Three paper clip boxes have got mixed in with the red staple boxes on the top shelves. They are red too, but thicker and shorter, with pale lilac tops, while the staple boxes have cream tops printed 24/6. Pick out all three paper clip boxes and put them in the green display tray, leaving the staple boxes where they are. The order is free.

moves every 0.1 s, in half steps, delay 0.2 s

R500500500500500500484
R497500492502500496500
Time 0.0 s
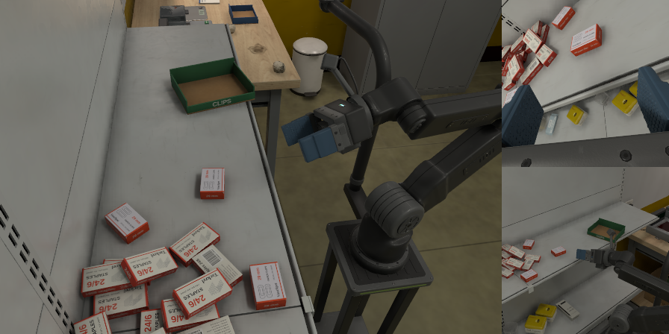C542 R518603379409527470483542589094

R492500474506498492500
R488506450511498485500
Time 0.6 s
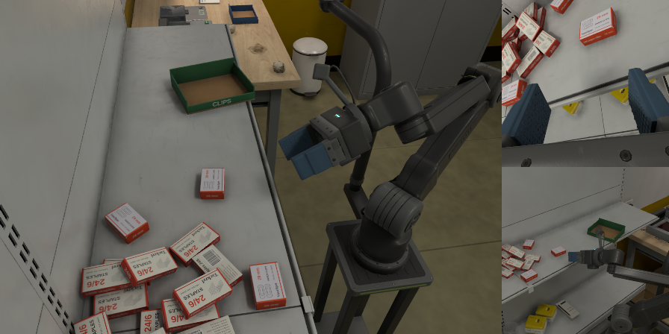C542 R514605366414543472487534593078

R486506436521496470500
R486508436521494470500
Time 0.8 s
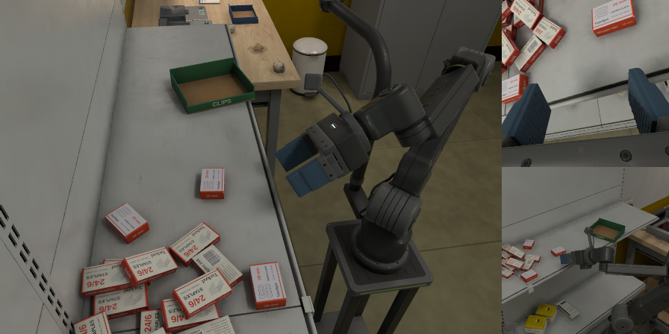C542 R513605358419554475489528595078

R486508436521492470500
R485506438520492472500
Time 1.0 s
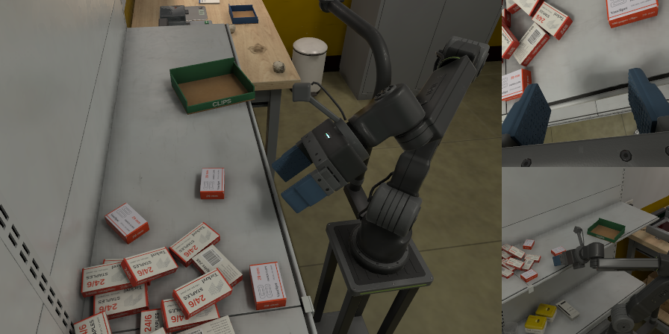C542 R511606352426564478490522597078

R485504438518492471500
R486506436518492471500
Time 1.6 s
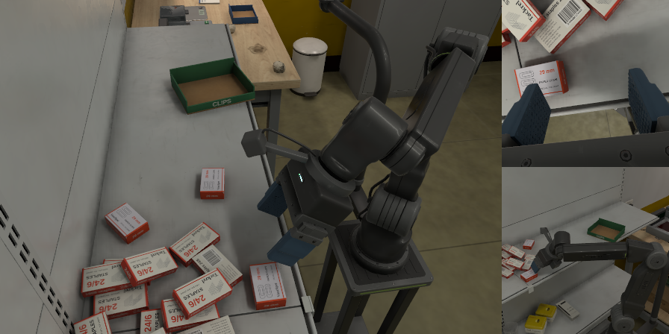C542 R507608331452587489486505599078

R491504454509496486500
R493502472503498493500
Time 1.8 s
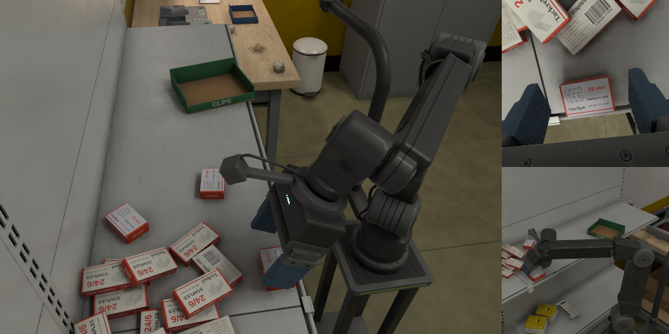C542 R505608324460591493485501599078

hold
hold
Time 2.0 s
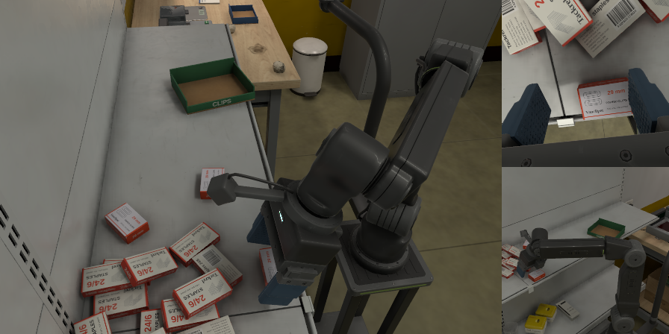C542 R504609321463593494484500599078

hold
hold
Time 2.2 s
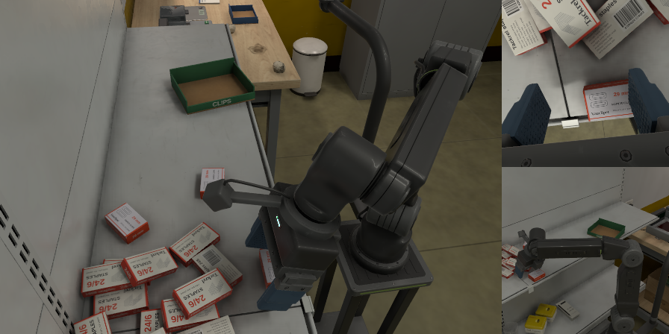C542 R504609320463593494484500599078

R505498509
R510498520500498500500
R515504529
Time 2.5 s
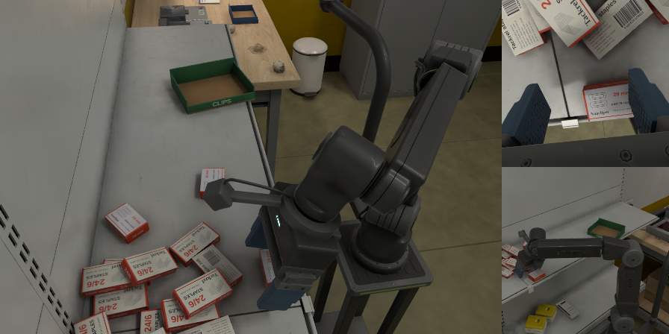C542 R504609320463593494484500599078

R517514530500498500500
R510524520
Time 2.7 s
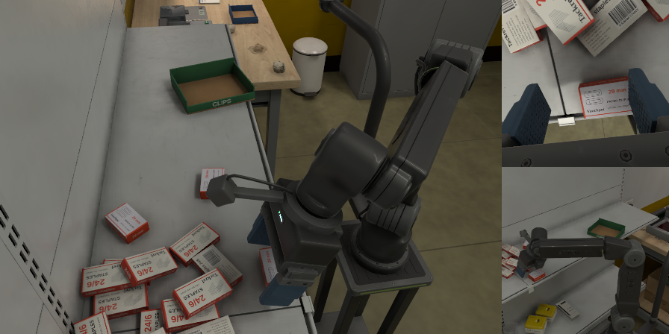C542 R506609323463593493483500599078

R503530508
R500522500
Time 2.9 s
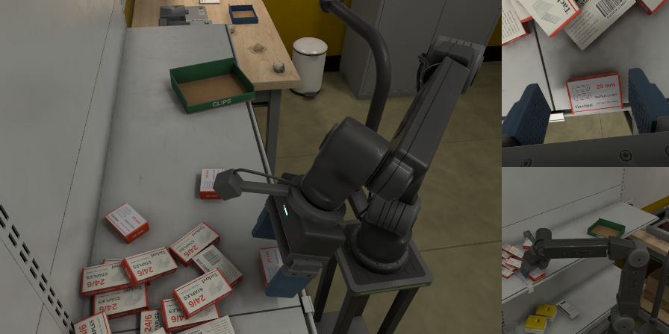C542 R507610326463593493482500598078

R500512500500500500460
R500506500500500500460
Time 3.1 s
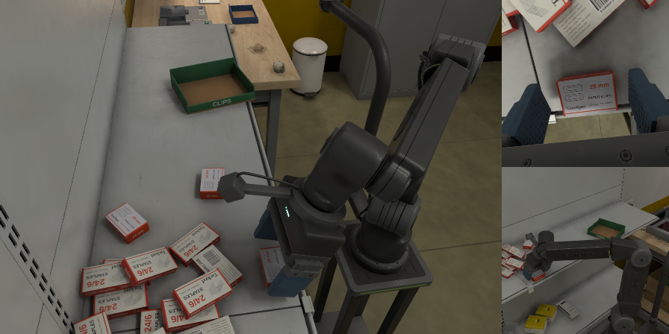C542 R507614326463593493482500598078

R500506500500500500460
hold
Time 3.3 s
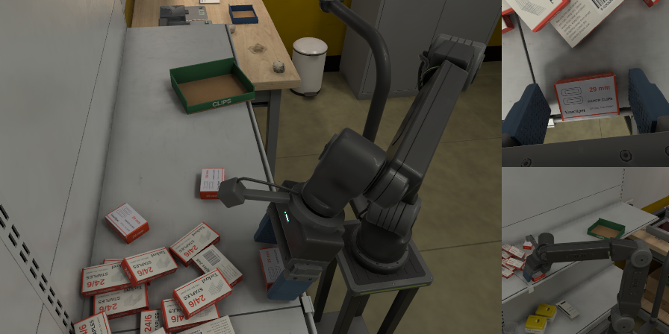C542 R507614326463593493482500598078

R500502500500500500460
R500500500500500500460
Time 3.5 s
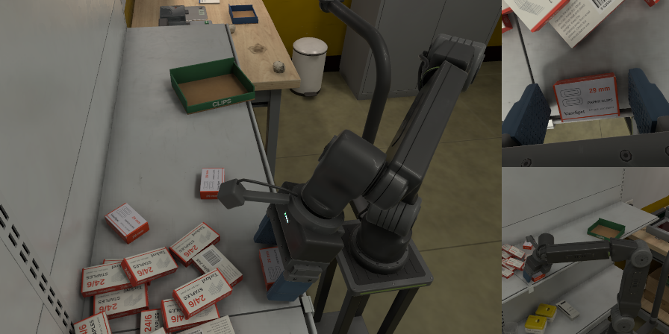C542 R507615326463593493482500598071

R500500500500500500460
R500500500500500500490
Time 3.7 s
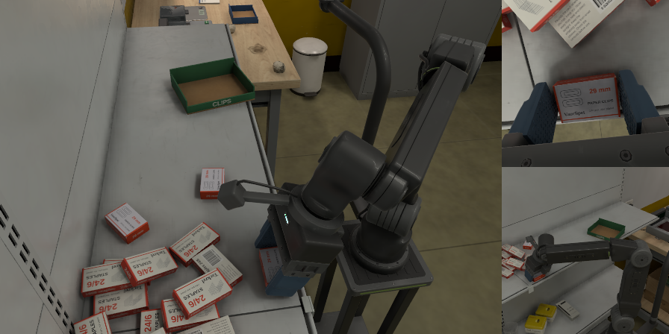C542 R507615326463593493482500598056

R500500500500500500490
R500500500500500500490
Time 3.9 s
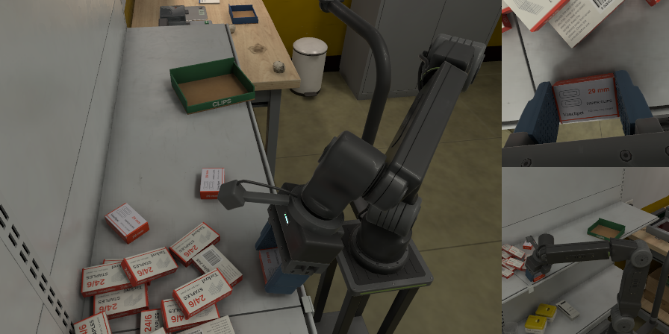C542 R507615326463593493482500598055

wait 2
R498486510500502500500
R495470524501506498500
R489462557499514497500
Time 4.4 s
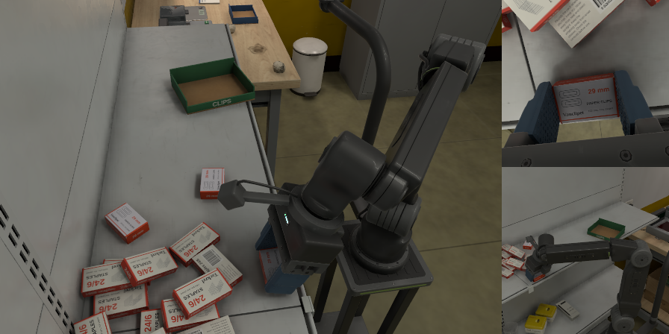C542 R507614327463593493483500598055

R483466585498522495500
R479472603499530493500
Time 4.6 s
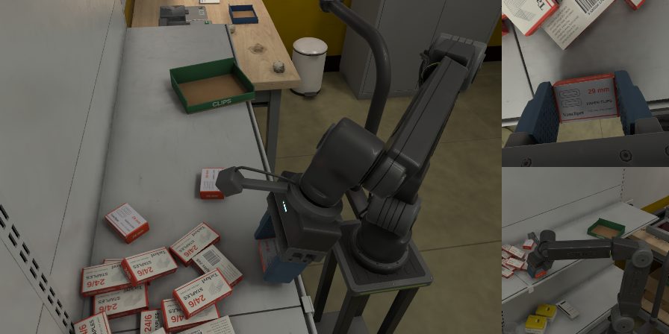C542 R506610332464593495487500599055

R477478606501536494500
R477484606500538496500
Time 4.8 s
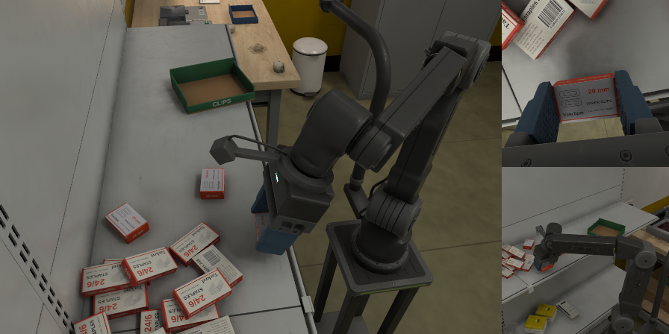C542 R504607343466594498497502600055

R477488602500538496500
R480492596502538496500
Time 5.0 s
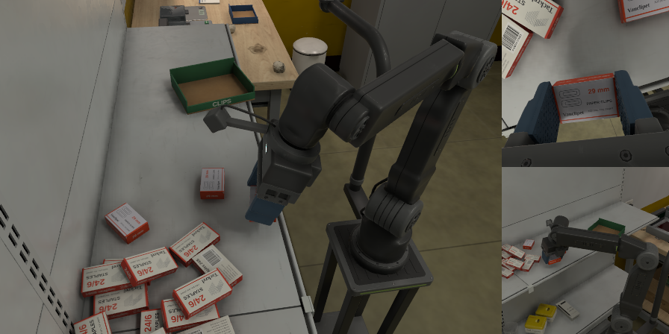C542 R502606354468595502511502599055

R481494593502540496500
R481496593502540496500
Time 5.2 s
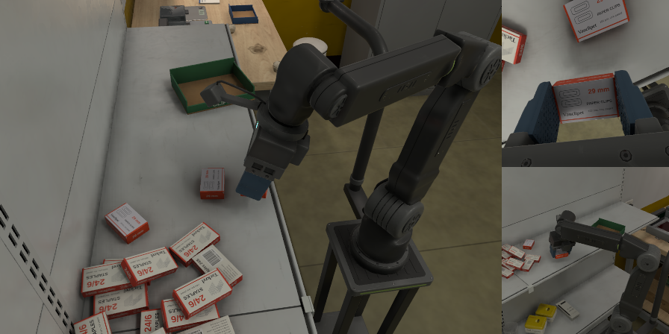C542 R499605364470595506524502597055

R480496590503540497500
R480496590503538499500
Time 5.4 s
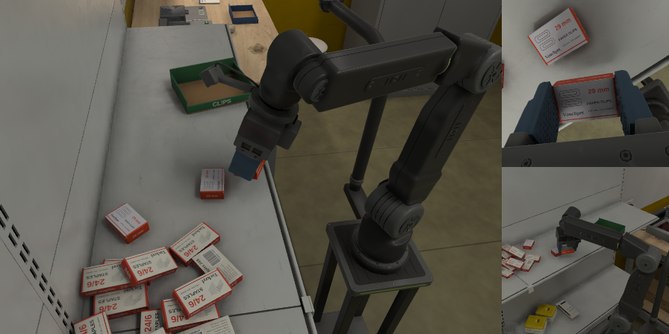C542 R498604373472595510538501593055

R480496590503538499500
R480498590504540500500
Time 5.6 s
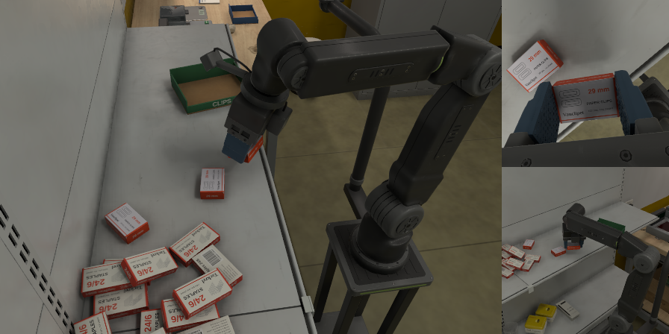C542 R496604383474596515550500587055

R478500591505540503500
R478500595505538503500
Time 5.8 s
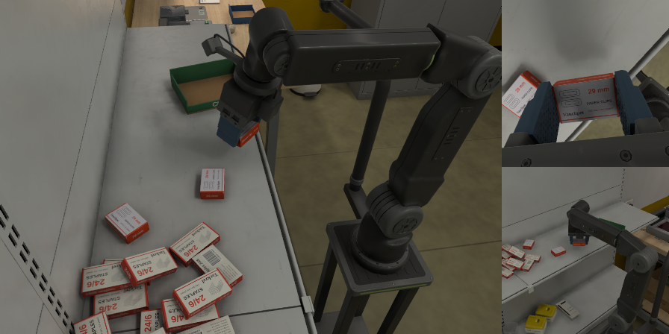C542 R494603392477595519562499579055

R478500600505538503500
R478500604505538504500
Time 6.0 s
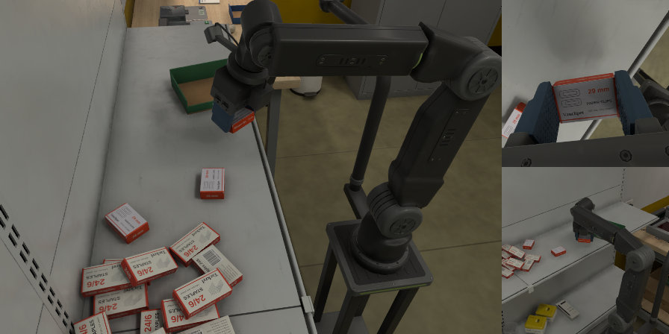C542 R491603402479595523572499569055

R476500608506538505500
R475500605506532505500
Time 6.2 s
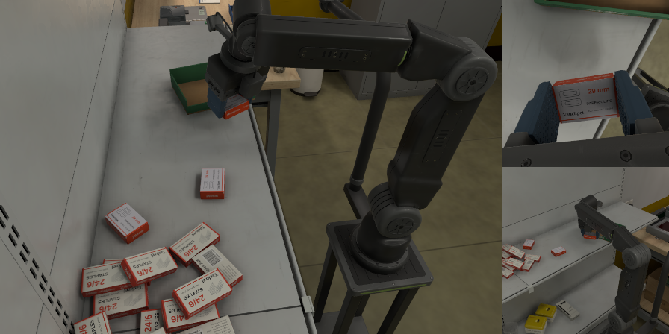C542 R489603412481594527581499559055

R478500595505526504500
R485500570503518503500
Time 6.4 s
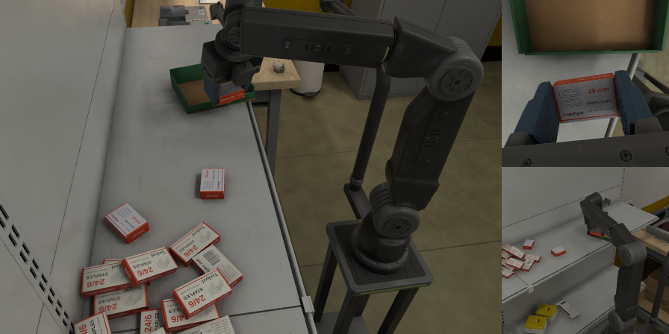C542 R487603423484594531587499549055

R491500544504510502500
R493500521
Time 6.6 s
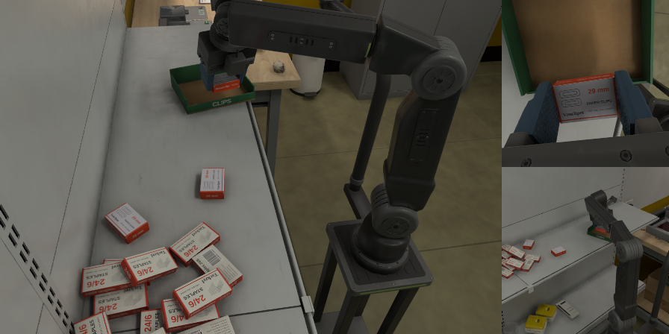C542 R485603431485593533591500542055

hold
hold
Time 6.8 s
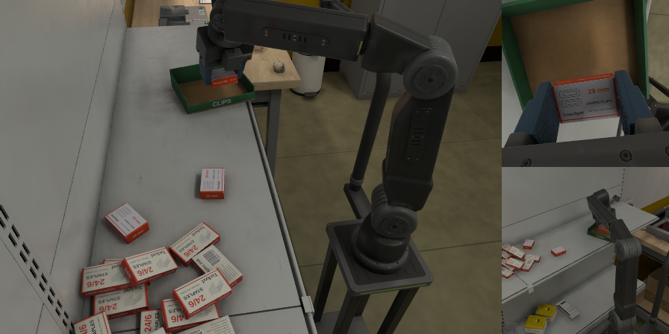C542 R484603434485593534591500541055

hold
R501514503
R502530505
